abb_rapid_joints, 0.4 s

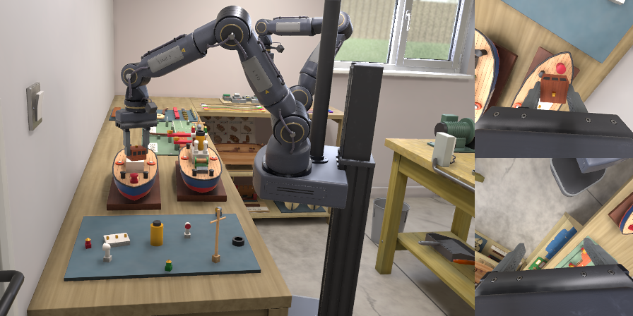R joints -9 -23 -28 108 -30 86 8, 228 -420 324, 0 1 -100, 43 90 1, 110. L joints 11 30 5 88 -26 62 -41, 502 310 178, 0 0 -100, 71 70 0, 45. Torso joints 553. Base. Camera 4 1571 563, 15 -95 -28, -98 -17 6
T_ROB_R: MoveAbsJ [-9.1,-23.1,-28.4,108.3,-29.5,86.1,7.8], vmax, fine, tool0;
T_ROB_R: g_MoveTo 110.0;
T_ROB_L: MoveAbsJ [11.5,30.1,5.0,87.8,-25.6,62.1,-40.6], vmax, fine, tool0;
T_ROB_L: g_MoveTo 44.9;
Set_torso [553.2];
Set_base [0.0,0.0,0.0];

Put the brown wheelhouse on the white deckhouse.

T_ROB_L: MoveAbsJ [7.4,34.4,9.1,84.0,-28.2,64.9,-50.2], vmax, fine, tool0;
T_ROB_L: g_MoveTo 35.0;
Set_base [0.2,0.0,0.0];
